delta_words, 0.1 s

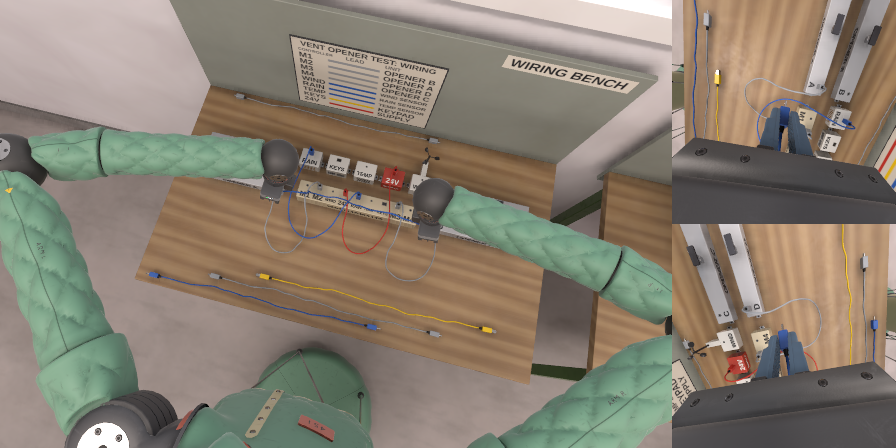R 239 1031 283, 18 98 -4, -25 1 -97, 13. L -164 1029 387, -19 98 4, 25 1 97, 13. Base. Camera 1265, 0 96 28, 100 0 0

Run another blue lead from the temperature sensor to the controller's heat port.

R left 25 down 15 away 2 tipaway 2 tipleft 9 close 13 L right 49 down 16 near 10 tipnear 3 tipright 9 close 13 B500500500
